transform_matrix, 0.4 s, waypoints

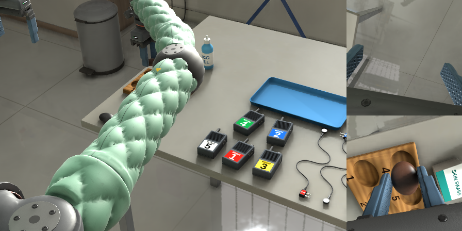R 1016 98 70, 0 0 -100, 99 -14 0, 36. L 730 347 263, 0 0 -100, 0 100 0, 110. Camera -339 -717 1015, 70 39 -60, 44 -90 -7
right matrix: 0.142 0.990 0.000 1.016 0.990 -0.142 0.000 0.098 0.000 0.000 -1.000 0.070; gripper: 0.036
left matrix: -1.000 0.000 -0.002 0.730 0.000 1.000 0.000 0.347 0.002 0.000 -1.000 0.263; gripper: 0.110

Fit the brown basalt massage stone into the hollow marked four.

right matrix: 0.124 0.992 0.007 1.014 0.992 -0.124 0.002 0.099 0.003 0.007 -1.000 0.050; gripper: 0.000
left matrix: -1.000 0.001 -0.001 0.731 0.001 1.000 0.000 0.347 0.001 0.000 -1.000 0.262
